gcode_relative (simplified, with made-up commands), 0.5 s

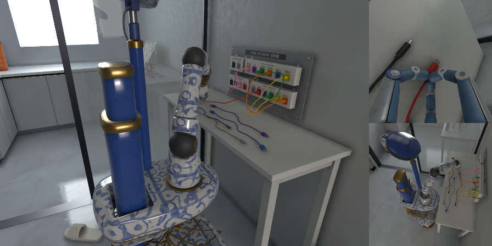R 391 512 23, 18 59 -78, 94 13 31, 2, tips 0 -11 131, 5 3 130, -9 6 131. Base. Camera -255 -726 443, 37 84 -39, 91 -41 -1

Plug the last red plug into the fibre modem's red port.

G91 G1 X0.0 Y-0.1 Z6.9 A0.0 B0.0 C0.0 S0.0
M100 (thumb) 0.0 1.9 -1.3
M100 (index) -2.3 -1.7 -1.6
M100 (middle) 1.7 -1.9 -0.8
